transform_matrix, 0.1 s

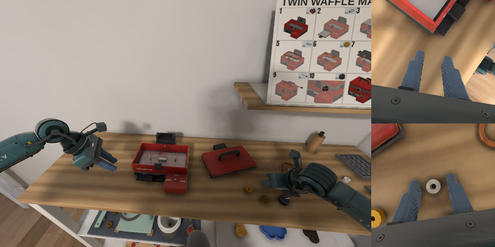R 446 -307 17, 47 2 -88, 1 -100 -1, 37. L 424 295 105, 19 -43 -88, -92 -40 0, 26. Base. Head 4 36. Camera 117 6 522, 81 6 -58, 7 -100 0
right matrix: 0.881 0.009 0.473 0.446 0.001 -1.000 0.016 -0.307 0.473 -0.013 -0.881 0.017; gripper: 0.037
left matrix: 0.350 -0.917 0.191 0.424 -0.811 -0.398 -0.429 0.295 0.469 -0.005 -0.883 0.105; gripper: 0.026
base: 0.000 0.000 0.000
head: 0.073 0.621

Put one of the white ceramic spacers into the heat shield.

right matrix: 0.881 0.008 0.473 0.446 0.001 -1.000 0.016 -0.307 0.473 -0.013 -0.881 0.018; gripper: 0.001
left gripper: 0.027
head: 0.073 0.624
